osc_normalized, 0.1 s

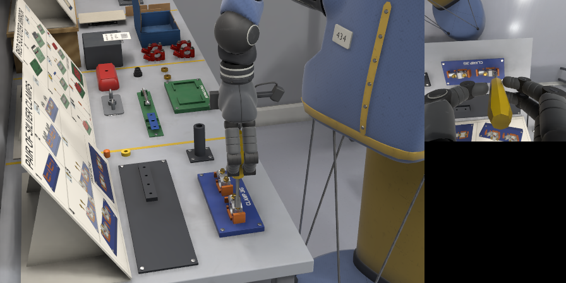R 591 107 135, 1 3 -100, 52 86 3, 24, tips 0 -24 158, 15 22 161, -15 23 160. Base. Camera 1287 977 813, -52 -70 -49, -80 60 -2

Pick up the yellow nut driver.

[0.004, 0.000, 0.001, 0.003, -0.005, 0.279, 0.61, 0.000, -0.006, 0.000, 0.000, 0.011, -0.006, 0.000, 0.000, 0.000, 0.000, 0.000, 0.000]
